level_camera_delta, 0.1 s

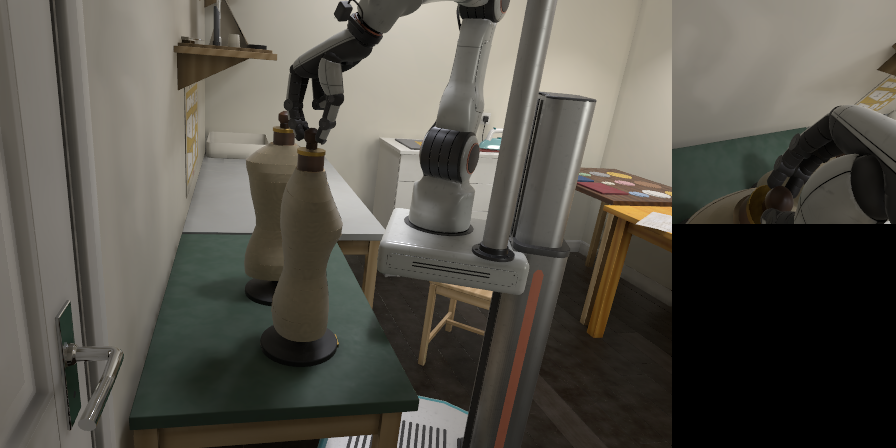R -33 139 953, -2 100 -2, -78 0 63, 22, tips 22 45 176, 34 87 178, 9 90 178, -14 60 80, -31 60 72. Base. Camera 608, 3 32 95, 100 -8 0

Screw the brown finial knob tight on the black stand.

R499500501501555498485t500517495i499491497m500490496r500500500l501499501
